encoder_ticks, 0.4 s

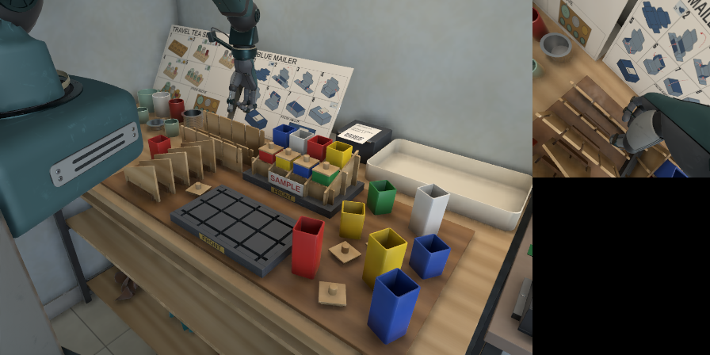R joints -3 73 51 56 22, 680 62 140, -57 19 -80, 75 -26 -60, 16, tips 15 38 124, 23 68 98, 5 70 103. Torso joints 748. Base. Camera -184 -377 498, 80 32 -51, 37 -93 0
2011,2879,2632,2682,2296,16,15,38,124,23,68,98,5,70,103,748,0,0,2048

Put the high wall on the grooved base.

2011,2895,2623,2674,2297,16,15,38,124,23,68,98,5,70,103,748,0,0,2048
